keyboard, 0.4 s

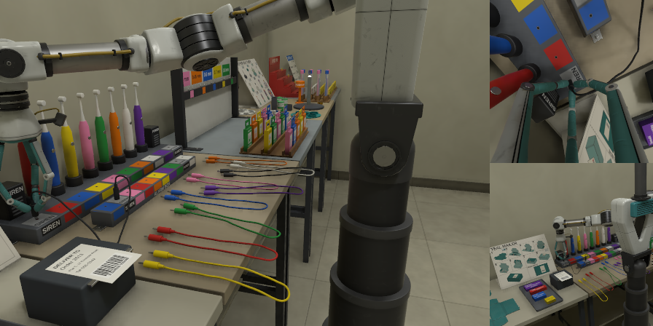R -442 322 718, 0 100 0, 22 0 -97, 10, tips 0 -13 199, 9 6 198, -9 7 197. Base. Camera 391, 0 31 95, 100 1 0

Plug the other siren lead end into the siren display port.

> f1 s1 x10 thumb 0 2 -1 index 2 -1 1 middle -1 -3 0
